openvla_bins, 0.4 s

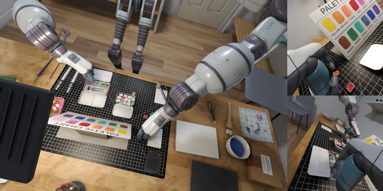R -268 -79 705, 2 55 84, 89 38 -27, 0, tips 30 54 100, 26 60 154, 8 54 93. L 6 159 659, -27 42 86, 57 -65 50, 9, tips 24 -37 133, 26 -79 135, 9 -54 93. Base. Camera 654, 17 -46 -87

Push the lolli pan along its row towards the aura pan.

132 128 117 128 128 126 0 128 128 128 128 128 128 128 128 128 128 128 128 128 128 128 20 128 128 128 128 128 128 128 128 128 128 128 128
